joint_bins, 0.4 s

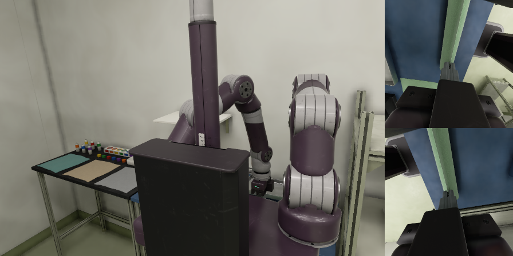R joints -10 14 52 97 1 17 -80, 370 -136 899, 0 1 -100, 100 -1 0, 2. L joints -30 38 16 109 1 16 -61, 369 7 898, 0 -1 -100, -100 0 0, 2. Torso joints 760. Base. Camera -503 -240 1480, 82 51 -27, 51 -86 -6

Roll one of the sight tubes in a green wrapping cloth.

127 128 131 130 128 123 128 10 126 128 130 130 129 124 129 10 128 128 128 128
